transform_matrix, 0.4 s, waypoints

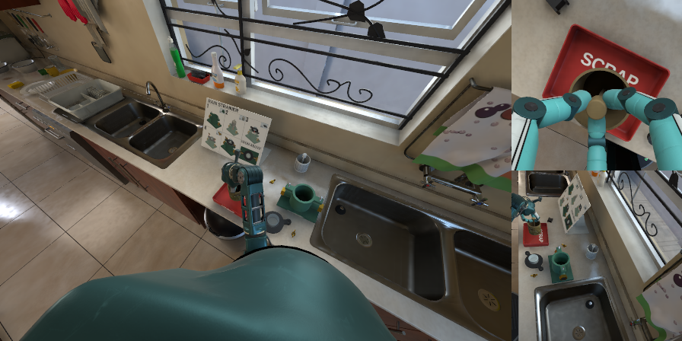R 445 279 162, 25 19 -95, -18 -95 -24, 15, tips 0 -15 152, 14 8 152, -14 8 151. Base. Camera 98 29 799, 55 24 -80, 40 -92 0
matrix: 0.950 -0.184 0.253 0.445 -0.236 -0.952 0.194 0.279 0.205 -0.244 -0.948 0.162; gripper: 0.015; thumb: 0.000 -0.015 0.152; index: 0.014 0.008 0.152; middle: -0.014 0.008 0.151
base: 0.000 0.000 0.000

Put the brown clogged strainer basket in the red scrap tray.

matrix: 0.950 -0.184 0.253 0.446 -0.236 -0.952 0.194 0.281 0.205 -0.244 -0.948 0.145; gripper: 0.000; thumb: 0.000 -0.002 0.145; index: -0.005 -0.005 0.140; middle: 0.004 -0.003 0.141
